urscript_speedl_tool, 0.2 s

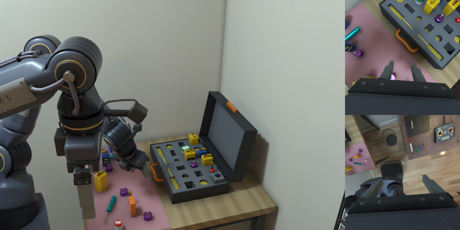R -139 414 504, 0 100 0, 12 0 -99, 110. L -113 784 1042, 23 90 37, 85 -1 -52, 47. Base. Camera 1669, 0 47 88, 100 0 0

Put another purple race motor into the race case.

speedl(in_tool([0.000, 0.000, 0.000, 0.00, 0.00, 0.00]), a=5) # right
rq_move(0) # right
speedl(in_tool([-0.157, -0.112, -0.026, 0.28, 0.23, -0.51]), a=5) # left
rq_move(145) # left
set_base([0.000, 0.000, 0.00])
